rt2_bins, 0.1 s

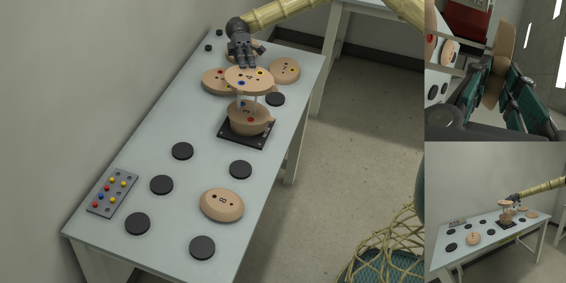R 742 -209 1012, -40 92 3, 1 -3 100, 22. Base. Camera 483 945 1932, 21 -65 -73, -95 -31 0

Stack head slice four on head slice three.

0 128 128 126 128 128 128 255 128 128 128
